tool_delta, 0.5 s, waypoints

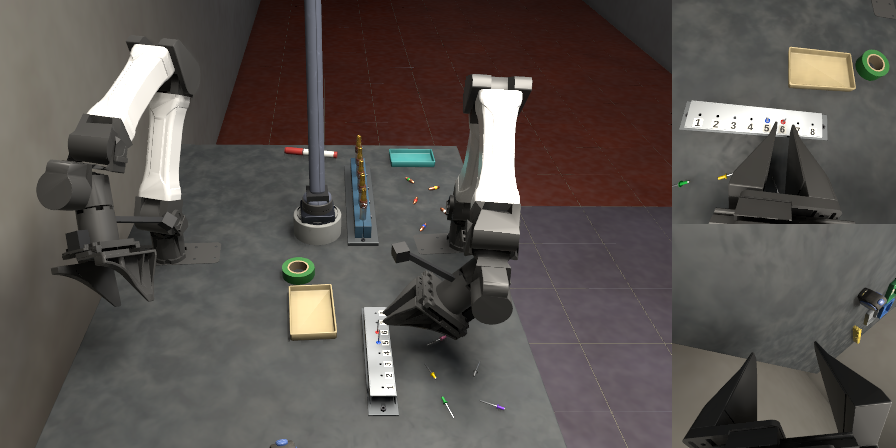R -316 675 789, 19 80 -58, 84 -44 -33, 75. L 97 714 795, -64 77 5, 8 0 100, 18. Camera 778, 1 56 83, 100 -1 0

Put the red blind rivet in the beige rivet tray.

L499498526501500501500
